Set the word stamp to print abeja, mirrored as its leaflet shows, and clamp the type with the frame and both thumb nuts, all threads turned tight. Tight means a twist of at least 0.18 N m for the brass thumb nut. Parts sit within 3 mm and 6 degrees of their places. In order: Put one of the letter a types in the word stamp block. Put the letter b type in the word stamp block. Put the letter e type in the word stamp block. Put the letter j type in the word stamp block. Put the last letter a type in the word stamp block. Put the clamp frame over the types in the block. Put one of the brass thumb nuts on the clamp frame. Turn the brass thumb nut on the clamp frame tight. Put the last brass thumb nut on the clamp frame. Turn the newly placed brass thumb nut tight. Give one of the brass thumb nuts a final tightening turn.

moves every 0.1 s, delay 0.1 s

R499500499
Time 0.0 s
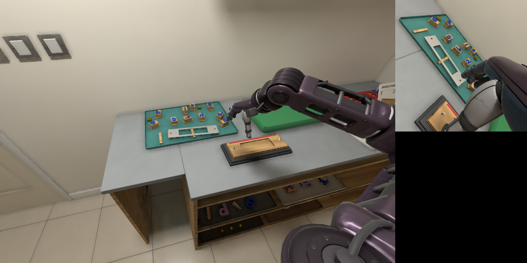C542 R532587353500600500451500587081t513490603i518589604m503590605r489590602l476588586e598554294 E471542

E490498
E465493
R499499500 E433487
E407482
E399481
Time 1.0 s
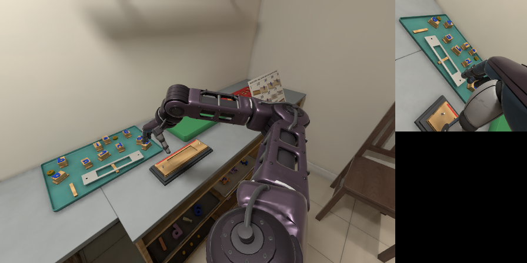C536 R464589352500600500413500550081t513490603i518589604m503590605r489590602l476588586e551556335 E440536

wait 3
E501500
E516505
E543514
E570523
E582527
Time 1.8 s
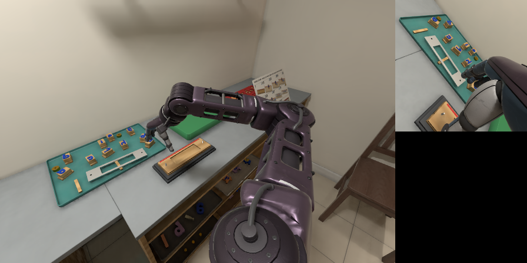C537 R471589354500600500416500555081t513490603i518589604m503590605r489590602l476588586e557556332 E444537

E572523
E546515
hold
hold
hold
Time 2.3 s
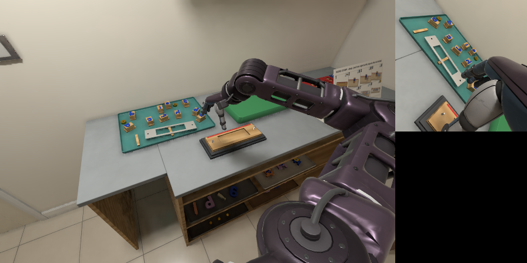C543 R513586357500600500438500579081t513490603i518589604m503590605r489590602l476588586e587554309 E462543

hold
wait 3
Rr500497501
Ri501500500m501500500r500480499l501490505
Ri502500500r501451484l504464503
Rm502500500r502450462l506447484
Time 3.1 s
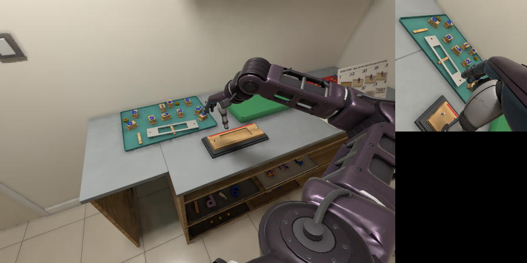C544 R514586357500600500439500579081t513490603i518589604m504590605r489576603l477582589e587554308 E463543

Rr502469458l505458461
Rr501491473l502482463
Rl501498481
Rl500501494
Rr500500498l500501497 B501499501
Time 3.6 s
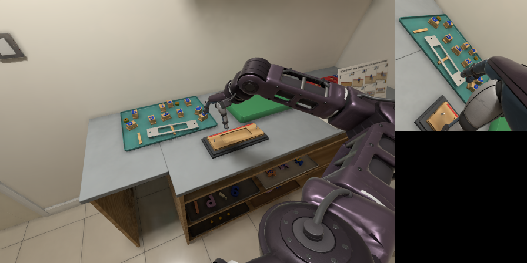C544 R514586357500600500439500579081t513489603i520589604m505590605r491533559l482532552e587554308 E463543

Rl500501498 B505491507
Rr500500498 B511480516
Rr500500498 B518468526
B524459533
B528453537
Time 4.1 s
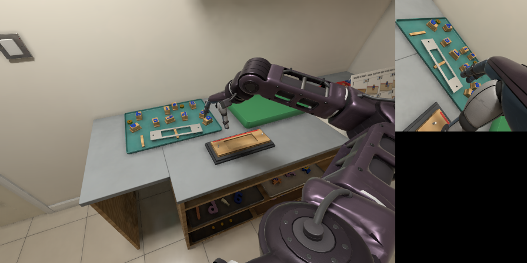C543 R514586358500600500439500579081t513489603i520589604m505590605r491533557l482533550e588554306 E463543

B529452538
B528454537
B524460533
B519468526
B512479517
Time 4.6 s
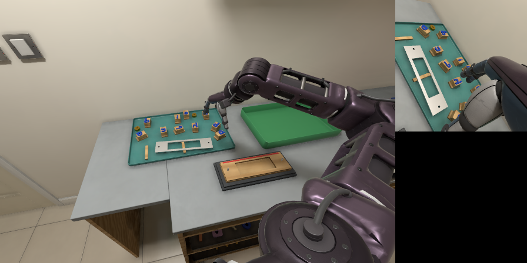C544 R514587357500600500439500579081t513489603i520589604m505590605r491533556l482533550e587554305 E463543

hold
hold
hold
hold
hold
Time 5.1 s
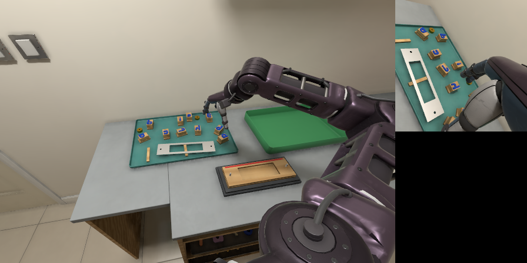C543 R514586357500600500439500579081t513489603i520589604m505590605r491533556l482533550e588554309 E463543

hold
hold
hold
hold
hold
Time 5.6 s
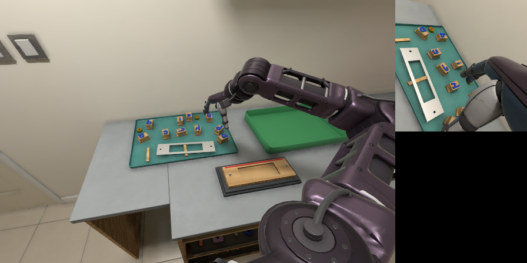C544 R514586357500600500439500579081t513489603i520589604m505590605r491533556l482533550e587554309 E463543

R513493498504492498500t500505501i500493501m500494500
R527488496509482496500t500512501i500485501m500488500
R533493498514474496500t500513501m500488500
R531503502517470497500t500509500i500498500m500493500
R525512507516470498500t500511501i500496501m500495500r500501499l500500499
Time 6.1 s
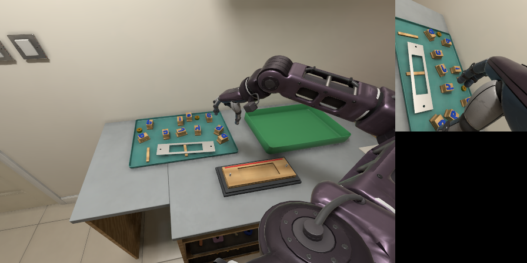C544 R524584357503599515420493560062t513502605i520575605m505578605r491533556l482533550e593550300 E463543

R520517510513472498500t500503500i500497500m500496500l501500500
R516521513509473498500t500513500i500493500m500494500l500500499
R513524515507472498500t500499499i500500499m500498500l500500501
R509530519505469497500t500509499i500496500m500494499l500500499
R506536523504467495500t500494500i500502500m500501500l500500501
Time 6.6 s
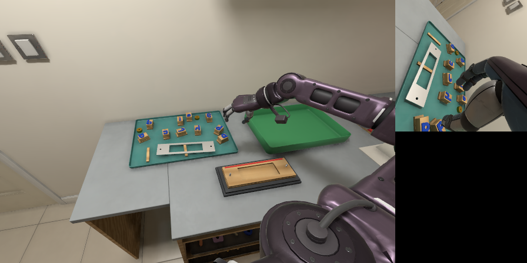C544 R534594364493595532401488513048t513511605i520572605m505572605r491534555l482533550e597550294 E463543

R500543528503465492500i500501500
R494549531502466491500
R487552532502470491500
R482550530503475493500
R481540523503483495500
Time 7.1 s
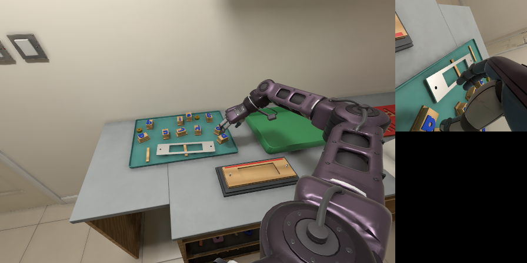C544 R532617379487595529409500458053t513506605i520572605m505573605r491534555l482533550e581560315 E463543

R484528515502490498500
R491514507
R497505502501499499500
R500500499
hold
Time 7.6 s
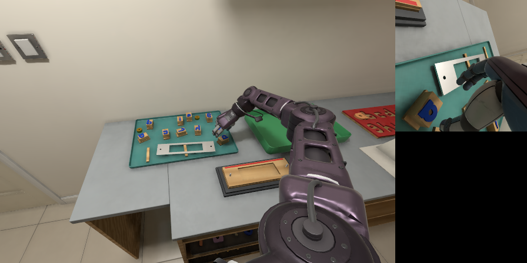C544 R527628385485595529416503446054t513506605i520572605m505573605r491534555l482533550e566567325 E463543

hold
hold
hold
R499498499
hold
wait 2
